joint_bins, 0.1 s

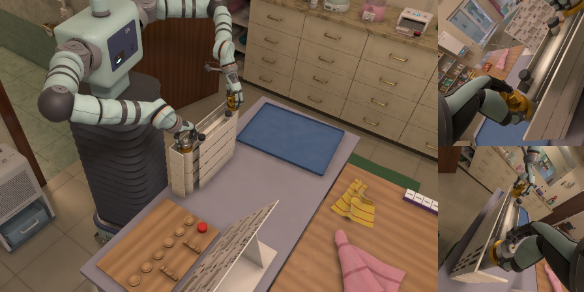R joints 83 81 -96 118 106 -35 0, 415 -210 1102, -1 -1 -100, 53 85 -1, 34, tips 12 17 104, 21 64 105, 5 64 105. L joints 75 52 -76 106 77 -62 60, 491 81 1101, 0 1 -100, -82 57 0, 34, tips 15 -17 105, 20 -63 105, 6 -64 105. Torso joints 403. Base. Camera 821 -1034 1968, -23 68 -69, 93 36 4

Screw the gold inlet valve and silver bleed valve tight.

125 127 132 137 89 111 199 62 128 128 128 128 128 128 128 128 128 125 127 132 118 158 135 71 61 128 128 128 128 128 128 128 128 128 128 128 128 128
